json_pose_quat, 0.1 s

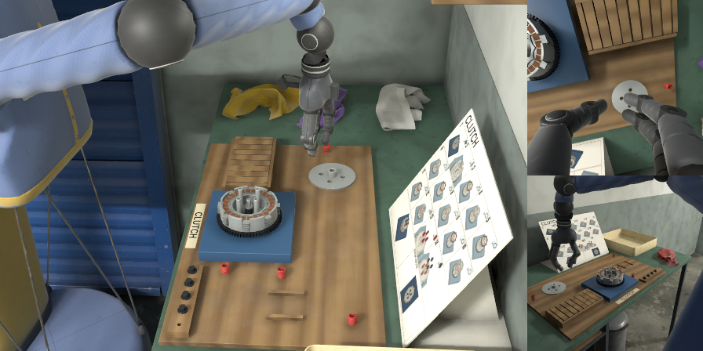R 761 88 938, 0 6 -100, 8 100 6, 25, tips 0 -24 176, 15 23 178, -15 23 178. Base. Camera 1049 -1318 1805, -23 80 -56, 96 26 -3
{"arm": {"position": [0.761, 0.088, 0.938], "rotation": [0.000, 0.040, 0.999, 0.028], "gripper": 0.025, "thumb": [0.000, -0.024, 0.176], "index": [0.015, 0.023, 0.178], "middle": [-0.015, 0.023, 0.178]}, "base": [0.000, 0.000, 0.000]}

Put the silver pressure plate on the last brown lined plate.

{"arm": {"position": [0.779, 0.126, 0.913], "rotation": [0.004, 0.033, 0.999, 0.008]}}
